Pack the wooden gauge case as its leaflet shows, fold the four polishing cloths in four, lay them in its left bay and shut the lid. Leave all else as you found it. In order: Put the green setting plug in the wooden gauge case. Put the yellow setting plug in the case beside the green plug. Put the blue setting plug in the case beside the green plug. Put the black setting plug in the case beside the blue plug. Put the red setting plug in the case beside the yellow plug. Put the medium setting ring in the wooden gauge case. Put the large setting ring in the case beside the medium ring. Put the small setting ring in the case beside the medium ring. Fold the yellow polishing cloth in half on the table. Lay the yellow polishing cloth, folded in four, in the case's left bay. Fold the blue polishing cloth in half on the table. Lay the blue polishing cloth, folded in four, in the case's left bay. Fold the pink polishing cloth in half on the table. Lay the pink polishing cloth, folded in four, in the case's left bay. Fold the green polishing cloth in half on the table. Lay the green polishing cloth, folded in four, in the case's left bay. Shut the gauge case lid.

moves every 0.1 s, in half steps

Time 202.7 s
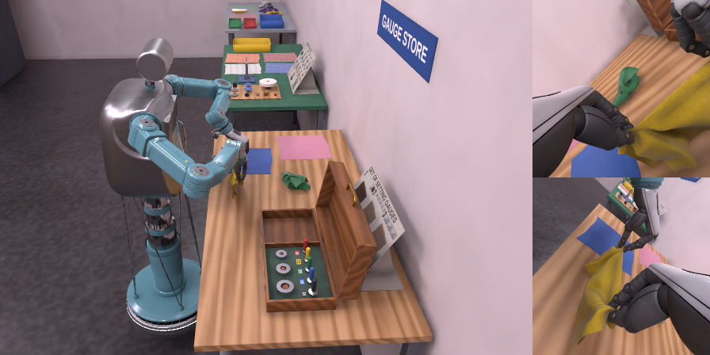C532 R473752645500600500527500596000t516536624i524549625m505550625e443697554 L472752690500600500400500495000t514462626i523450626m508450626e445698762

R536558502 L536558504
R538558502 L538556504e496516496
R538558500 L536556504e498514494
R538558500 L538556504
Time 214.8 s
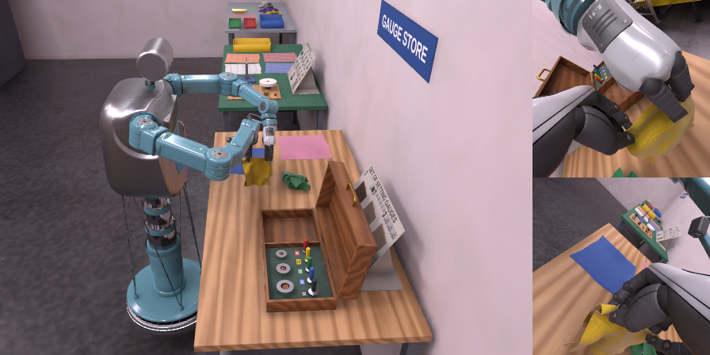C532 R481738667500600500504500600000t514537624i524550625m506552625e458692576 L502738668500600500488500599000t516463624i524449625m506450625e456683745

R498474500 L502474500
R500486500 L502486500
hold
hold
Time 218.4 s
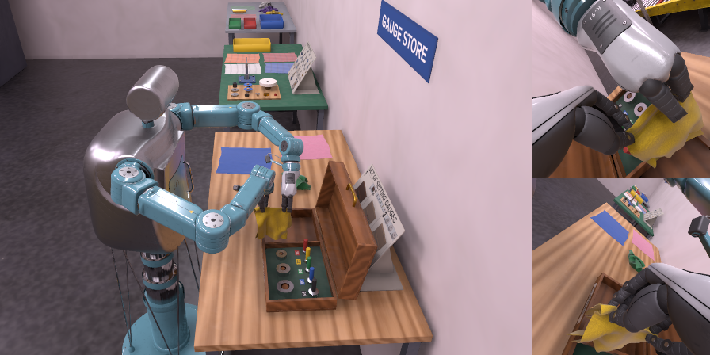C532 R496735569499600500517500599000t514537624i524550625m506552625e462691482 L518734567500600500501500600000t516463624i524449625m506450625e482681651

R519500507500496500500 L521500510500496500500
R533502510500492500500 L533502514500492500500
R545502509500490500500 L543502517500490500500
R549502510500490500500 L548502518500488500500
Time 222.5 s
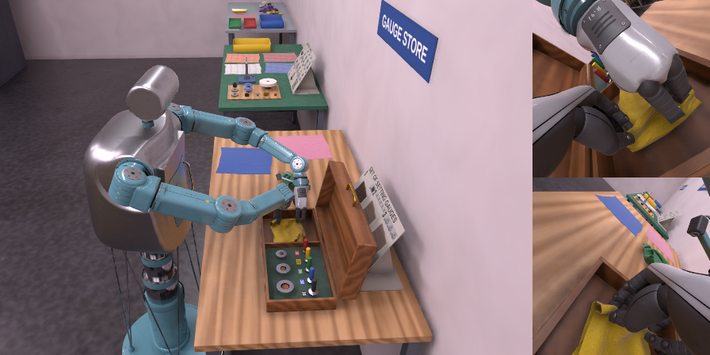C532 R512774601500600500505500600000t514537624i524550625m506551625e466710527 L533774602500600500487500599000t516463624i524449625m506450625e475703661

R498524528 L500522528
R499516518 L499514518
L499508508
L500504504
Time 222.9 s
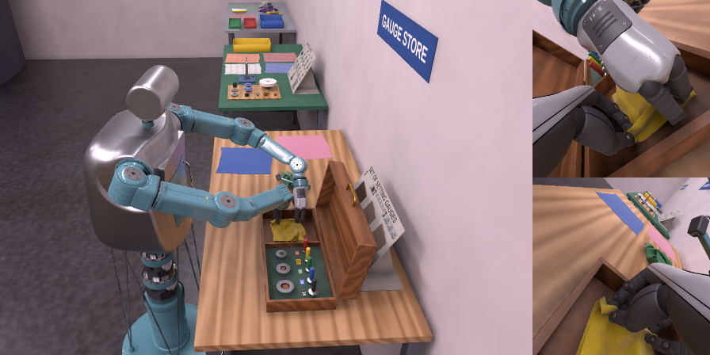C532 R512777606500600500505500600000t514537624i524550625m506551625e464711534 L533777606500600500487500599000t516463624i524449625m506450625e474705662

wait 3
Rt503519493i497493497m499492496 Lt501482493i498508497m500508496
Rt502509496i499501499m500500498 Lt500492497i499500499m500499499
Rt502496500i500510500m500511500 Lt500504500i500488501m501488501
Rt502490500i501515501m501515500 Lt499509500i501485501m500485500
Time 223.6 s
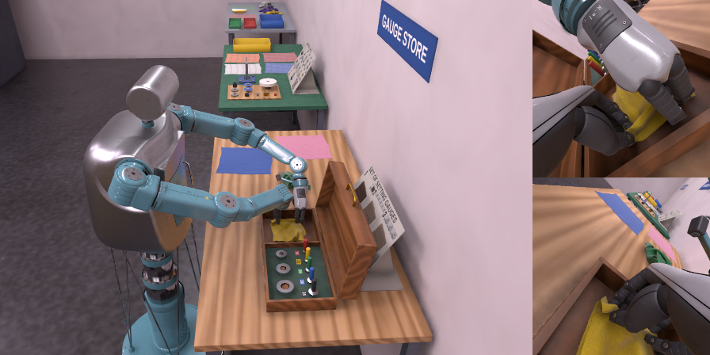C532 R512777606501600500505500600000t514538624i524552625m506553625e464711534 L533777607500600500487500599000t516463624i524448625m506449625e474705662

R500502500t501488501i500515500m500514500 Lt499512501i500486500m500484501
Ri499510501m500508501 Lm500492501
Rt500497500i499503500m500507501 Lt500503500i499498499m500497500
Rm500506501
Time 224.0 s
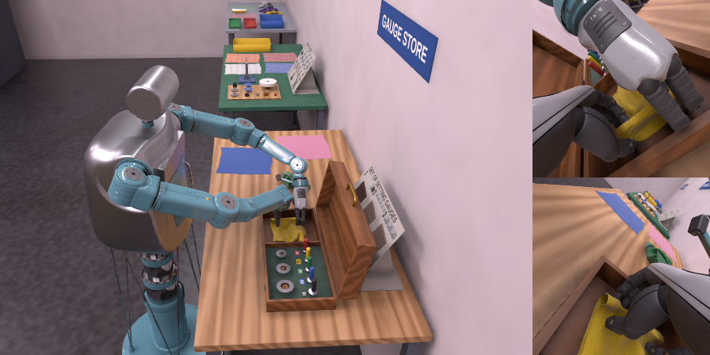C532 R512778605500600500505500600024t515527624i524567626m506564624e464711533 L533777607500600500487500599025t515473624i524433625m506433626e474705662

Rm500506501 Lm500501500
hold
Rm500506502
Li500500501
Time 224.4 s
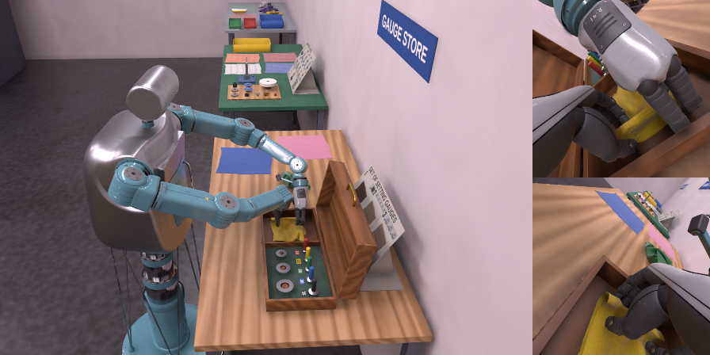C532 R512778605500600500505500600025t515527624i524566625m506567625e464711533 L533777607500600500487500599024t515473624i523434625m506434625e474705662

hold
Rm501504501
Rm501503501
R498488504 L500492500
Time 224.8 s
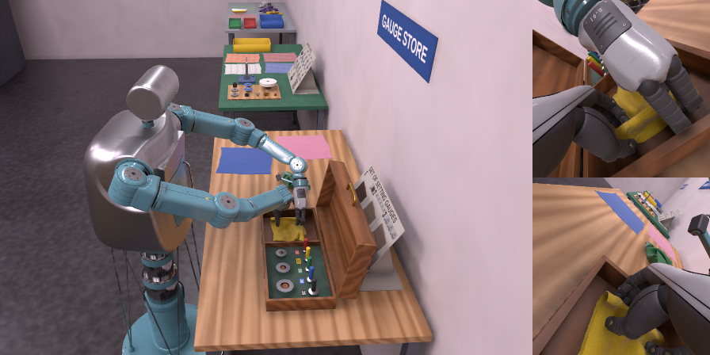C532 R512778605500600500505500600025t515527624i524566625m506568626e464711533 L533777607500600500487500599024t515473624i523434626m506434626e474705662

R498474504m501502500 L500478500
R500456500m500501500 L498462500
R500444496t500498500i500502500m500500499e518470475 L498452500t500501501i500499500m500498500
R497442488500506502500t500493500i500508500m499504499e519468458 L496446502498494502500t500507501i500493500m500493500
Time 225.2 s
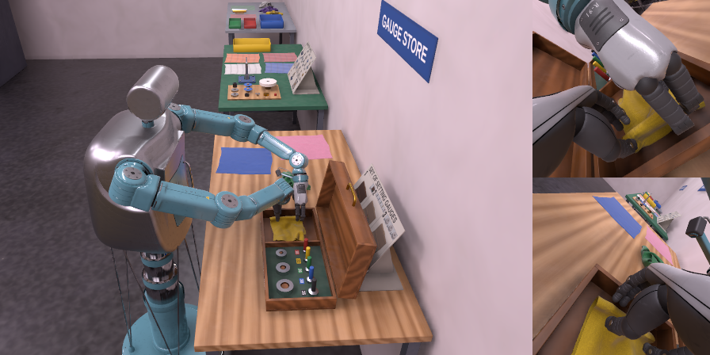C532 R512770605501600500505500600027t515527624i524567625m507570626e467707530 L533770607500600500487500599024t515473624i523433626m506433626e475701665

R494446478500514502500t500492500 L495448508498488502500t500508500i500492500m500492500
R491452467500522502500 L493452517500482500500
R489454459500526500500 L492452523500474500500
R486458453500528500500 L488454525500470500500
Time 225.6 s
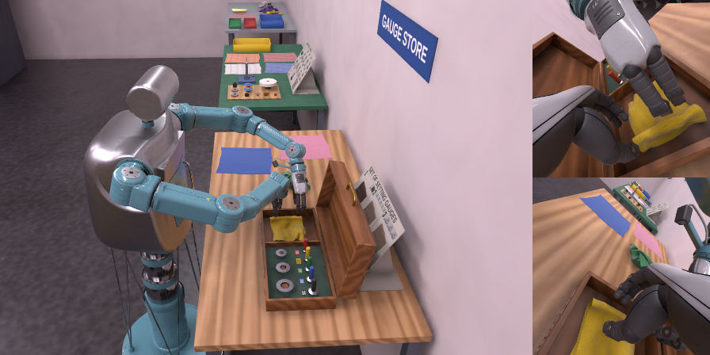C532 R510759599500600500519500598040t515519624i524574625m506574625e469702516 L531760610500600500475500597039t515480624i523426626m507426626e472695674

R488458451500530502500 L486456527500470500500e480456550
R488458451500530502500 L486458529500470500500
R488460451500530500500 L486458529498468500500
R491468461500524500500 L488466523498474502500
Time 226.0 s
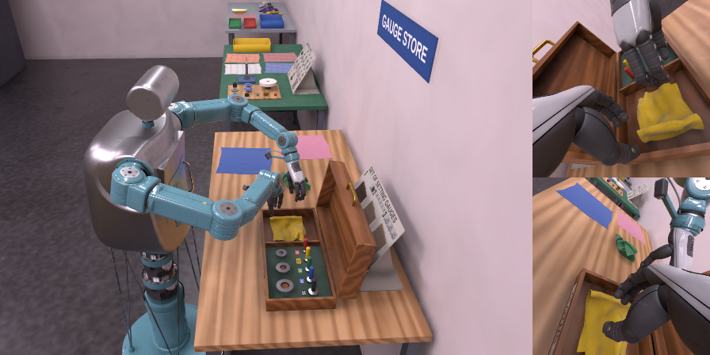C532 R507750589500600500539500592040t515519624i524574625m506574625e469696501 L529751616500600500454500589040t515481624i523426626m507426626e467686685

R494478474500516502500 L493476517500482502500
R497488486500508502500 L499488508
hold
L500498500500500500500
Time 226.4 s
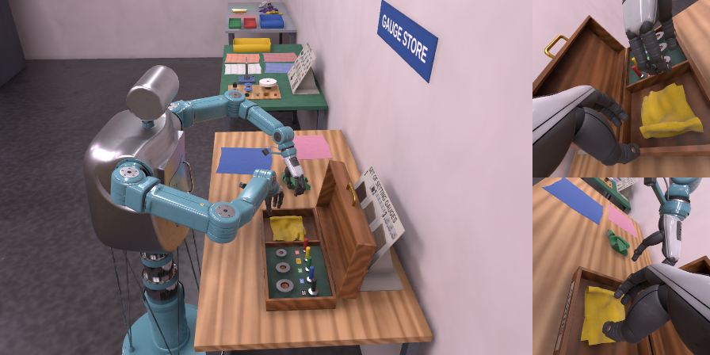C532 R507747585500600500546500589040t515519624i524574625m506574625e468695497 L528747618500600500447500585040t515481624i523426626m507426626e466684687

hold
hold
hold
B499504500
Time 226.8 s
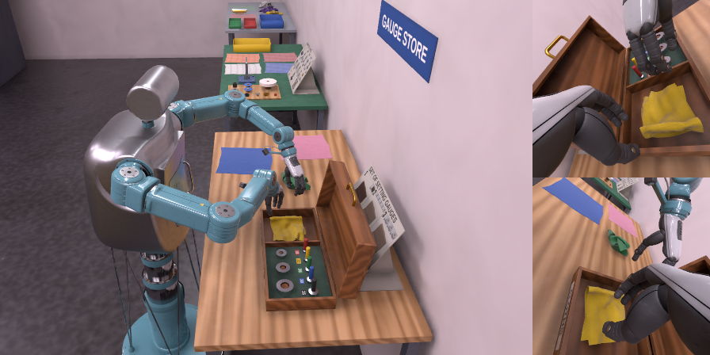C532 R507747585500600500546500589040t515519624i524574625m506574625e468695497 L528747618500600500447500585040t515481624i523426626m507426626e466684687

B497511500
B495518501
B493524501
B491530501
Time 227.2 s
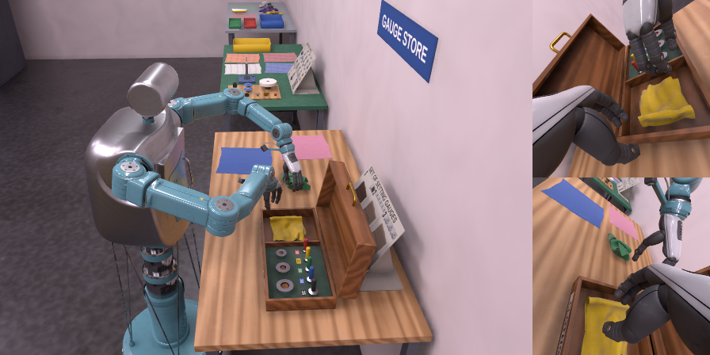C532 R505747594500600500546500589040t515519624i524574625m506574625e467695504 L526747627500600500446500584040t515481624i523426626m507426626e464684695

B489536502
B488541502
B487546502
B485551502
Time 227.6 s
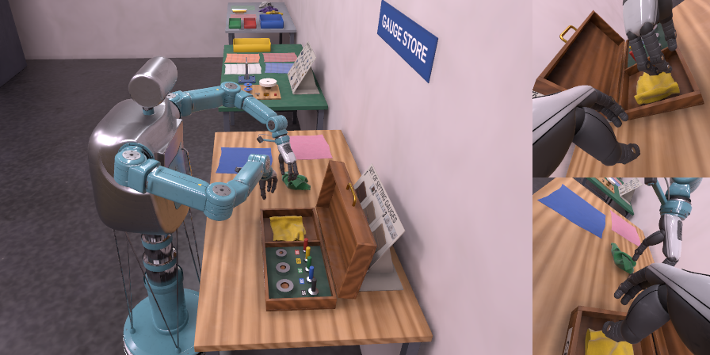C532 R501747614500600500546500589040t515519624i524574625m506574625e463695523 L522747647500600500446500584040t515481624i523426626m507426626e460684713

B484555502
B483558502
B482561503
B481564503
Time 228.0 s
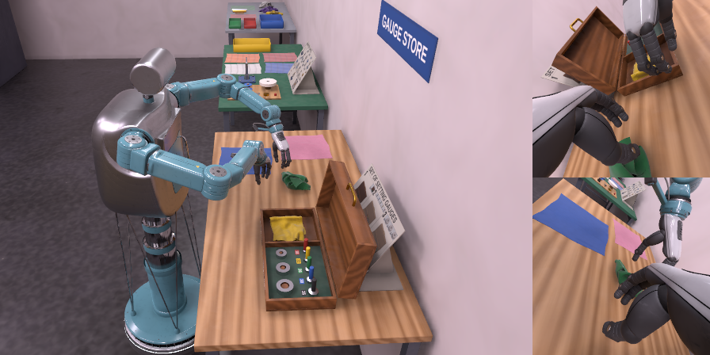C532 R495747642500600500545500589040t515519624i524574625m506574625e458695550 L515747675500600500445500584040t515481624i524426626m507426626e453684740

B481566503
B480568503
B480568503
B480568503
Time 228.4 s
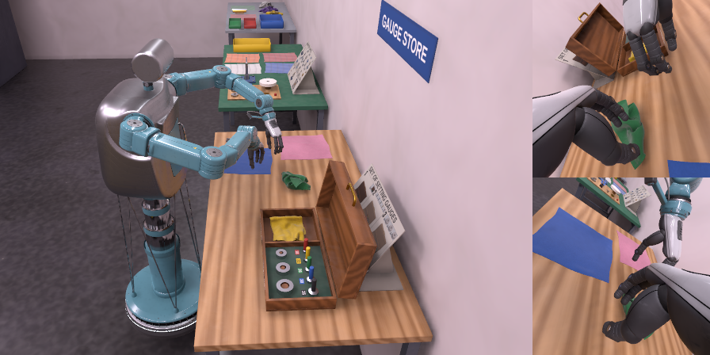C532 R488747674500600500544500590040t515519624i524574625m506574625e452695581 L508747707500600500444500583040t515481624i524426626m507426626e445684771

L500500500 B481568503
B481567503
B481564503
B482562502
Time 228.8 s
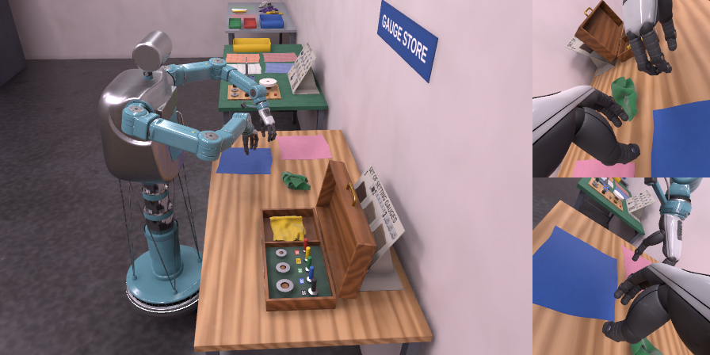C532 R481747705500600500543500590040t515519624i524574625m506574625e446695612 L501747738500600500444500583040t515481624i523426626m507426626e438684802

B483559502
B484555502
B485551503
B486547502
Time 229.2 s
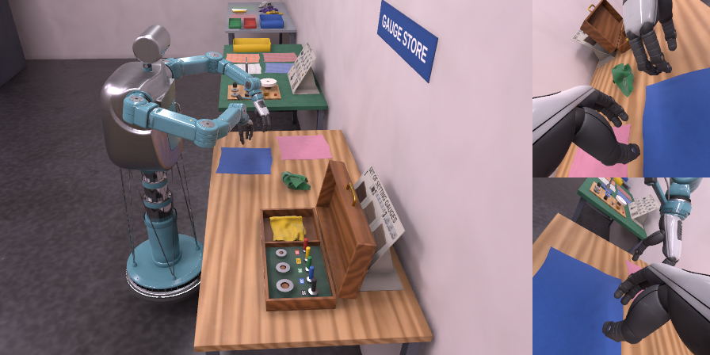C532 R475747730500600500543500591040t515519624i524574625m506574625e441695637 L495747763500600500443500582040t515481624i524426626m507426626e431684827

B488542502
B489536501
B491530501
B493524501
